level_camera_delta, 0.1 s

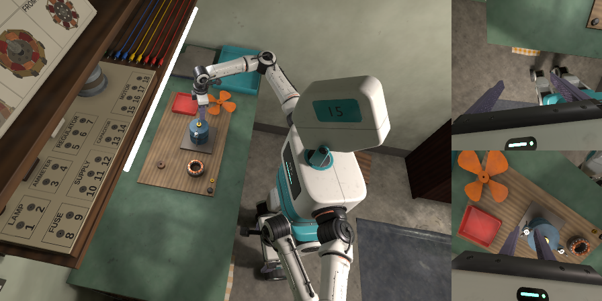R -55 1106 925, 0 100 0, 22 0 -97, 40. L 191 1023 240, 0 100 0, -9 0 100, 128. Base. Camera 2103, 5 84 54, 100 -6 0

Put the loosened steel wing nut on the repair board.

R500500500500500500461 L500500500 B500500500
